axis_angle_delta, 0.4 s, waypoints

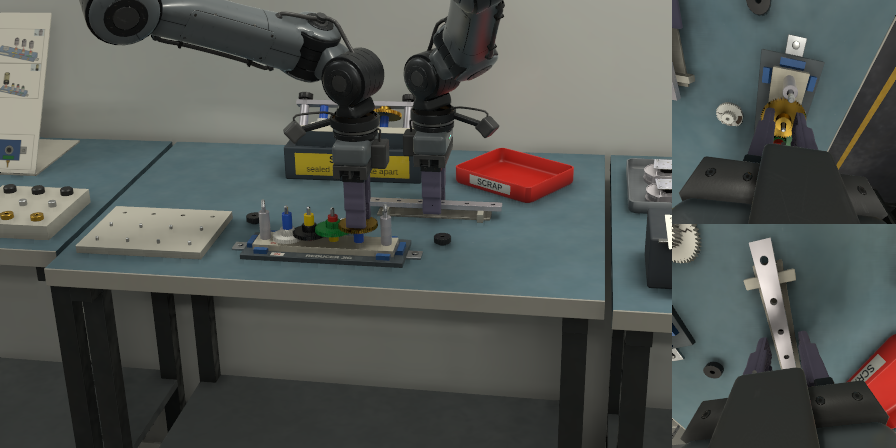R 514 -155 24, 0 0 -100, 100 -1 0, 37. L 354 -66 62, 0 0 -100, -100 0 0, 25. Base. Camera -1122 -388 693, 89 22 -39, 22 -98 -4

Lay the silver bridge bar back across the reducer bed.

right position: 0.0 0.0 0.0; gripper: 0.0
left position: 0.0 0.0 0.0; rotation: 0.74 0.54 -0.40 0.1; gripper: 3.4
base: 0.0 0.0 0.0
